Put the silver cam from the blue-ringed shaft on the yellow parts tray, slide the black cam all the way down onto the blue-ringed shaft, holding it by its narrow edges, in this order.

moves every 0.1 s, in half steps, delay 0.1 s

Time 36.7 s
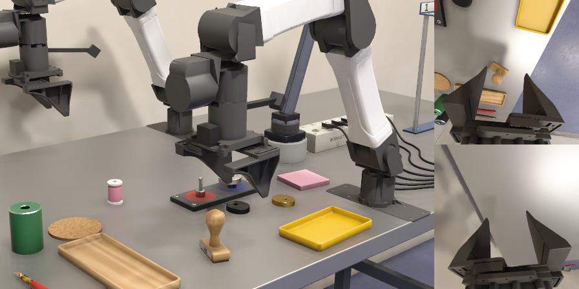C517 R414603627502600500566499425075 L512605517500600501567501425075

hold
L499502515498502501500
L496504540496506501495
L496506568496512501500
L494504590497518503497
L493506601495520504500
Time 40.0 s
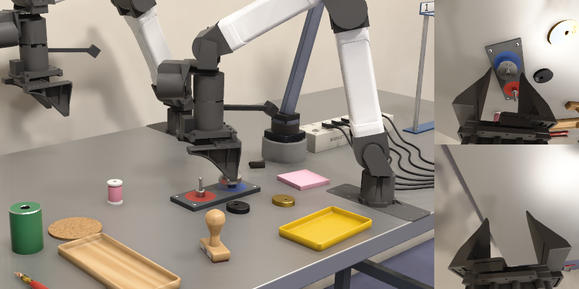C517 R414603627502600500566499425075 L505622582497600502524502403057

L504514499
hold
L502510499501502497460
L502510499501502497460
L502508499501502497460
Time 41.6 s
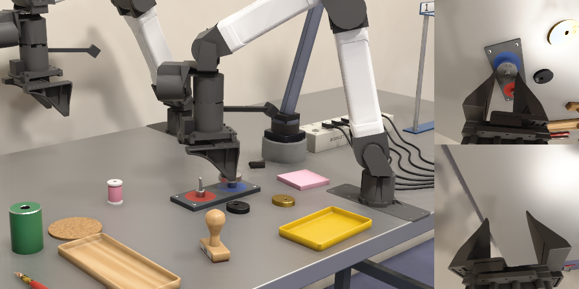C517 R414603627502600500566499425075 L506621582498600502523502403038

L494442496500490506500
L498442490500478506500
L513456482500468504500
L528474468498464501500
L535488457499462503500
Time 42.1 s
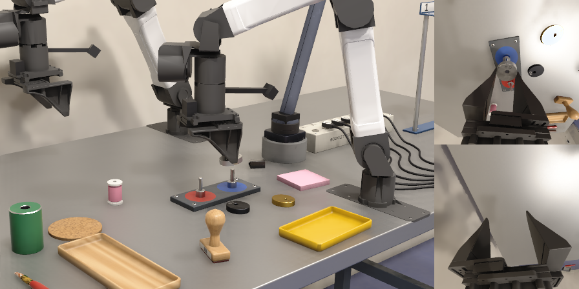C517 R414603627502600500566499425075 L506612580497600501534502406038

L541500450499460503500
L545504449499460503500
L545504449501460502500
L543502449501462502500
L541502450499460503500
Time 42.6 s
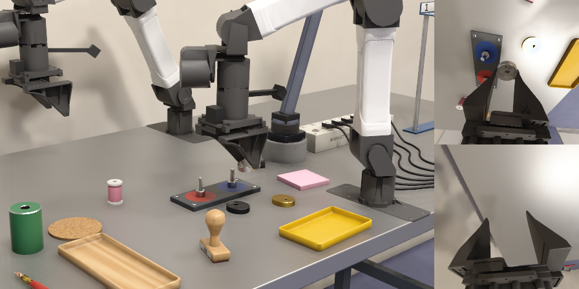C517 R414603627502600500566499425075 L515612569497600500562502422038

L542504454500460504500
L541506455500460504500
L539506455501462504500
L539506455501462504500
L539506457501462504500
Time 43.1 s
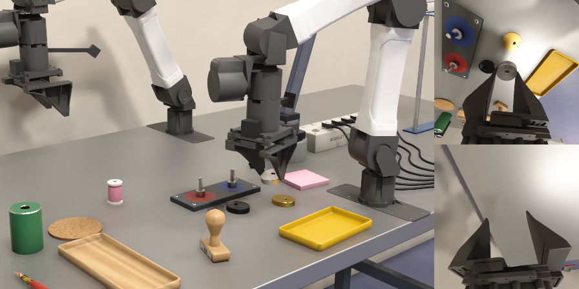C517 R414603627502600500566499425075 L526614557496600499584502445038

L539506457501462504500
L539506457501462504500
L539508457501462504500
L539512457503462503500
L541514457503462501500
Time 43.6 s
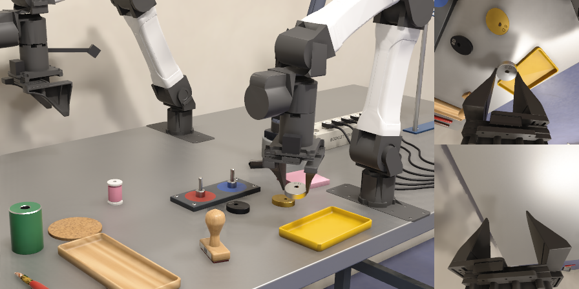C517 R414603627502600500566499425075 L536616546497600498596503473038

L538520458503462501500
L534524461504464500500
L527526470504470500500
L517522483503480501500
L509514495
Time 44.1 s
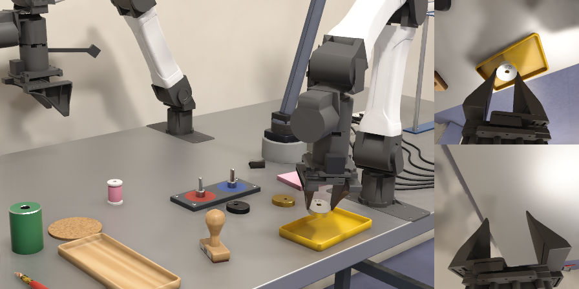C517 R414603627502600500566499425075 L545620535497600498600503502038

hold
hold
hold
L498508501496498500500
L498512501487498499500
L500512500480500499500
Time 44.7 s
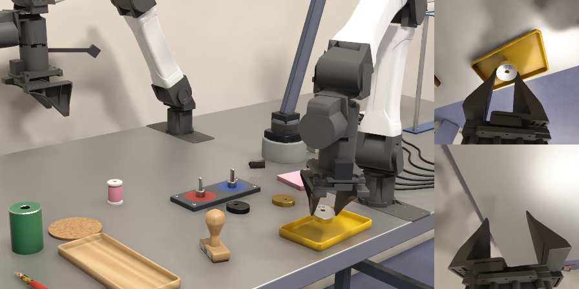C517 R414603627502600500566499425075 L546622534498600497600503506038

L497508499476500498500
L497510497476500498500
L497514499480500499500
L501518502489498498500
L501520502495498498500
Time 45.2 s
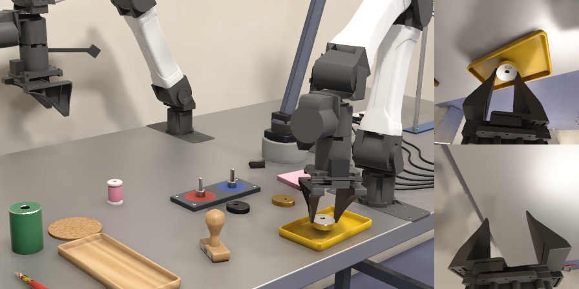C517 R414603627502600500566499425075 L546625534500598482600501505038

L500514500
L499508498500500500500
hold
L500506500
hold
L499506498500500500515
L500502500
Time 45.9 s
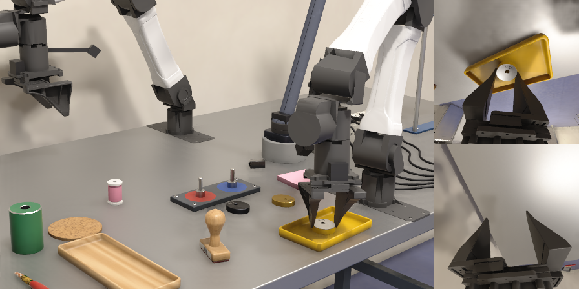C517 R414603627502600500566499425075 L547627535501598481600500506038

L498498501
L500498500
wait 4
L493474503501494504500
L485454510502486506500
L463458521507476506500
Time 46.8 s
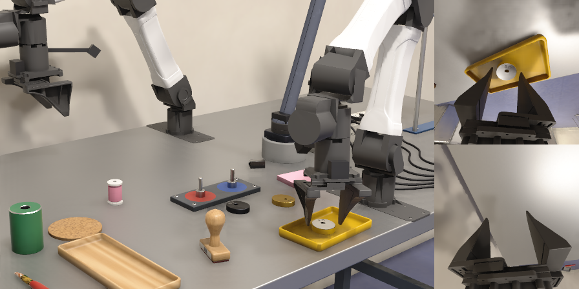C517 R414603627502600500566499425075 L546625536501598482600500508053

L441478535510470505500
L426490547512468504500
L424494553512468504503
L424496553512468504500
L422496553512466504500
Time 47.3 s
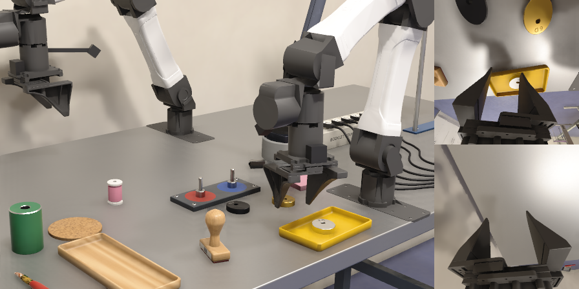C517 R414603627502600500566499425075 L532621545501599490594502533056

L421496551512466504500
L422494547510468505500
L426496541510472505500
L437498537510476505500
L453502529508482503500
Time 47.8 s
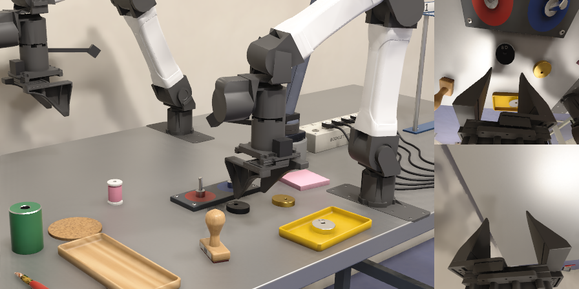C517 R414603627502600500566499425075 L513621556498600498583503556056

L467504519503488503500
hold
L484500504
hold
hold
hold
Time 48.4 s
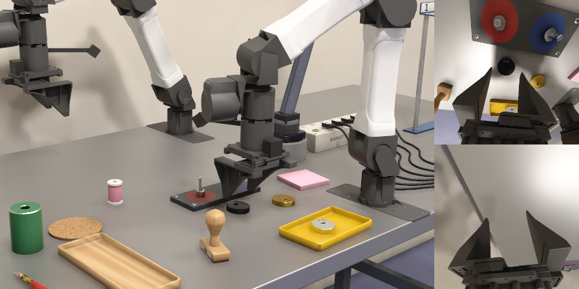C517 R414603627502600500566499425075 L509622559498600500578502562056

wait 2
L496516495500498500500
L502532489497498499500
L507536491
L511530494
L509526496
L507524497
